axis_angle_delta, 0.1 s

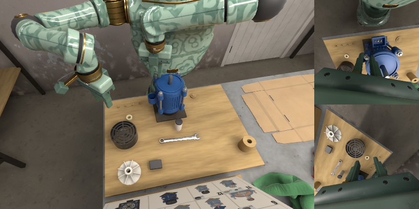R 445 -280 1034, 0 1 -100, -61 -79 0, 40. L 311 -93 1018, 0 0 -100, 24 97 0, 19. Base. Camera 800 -112 1483, -59 2 -81, 7 100 -2

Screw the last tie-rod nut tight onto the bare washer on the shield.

right position: 0.0 0.0 0.0
left position: 0.0 0.1 0.1; rotation: 0.00 0.00 1.00 27.5
base: 0.0 0.0 0.0
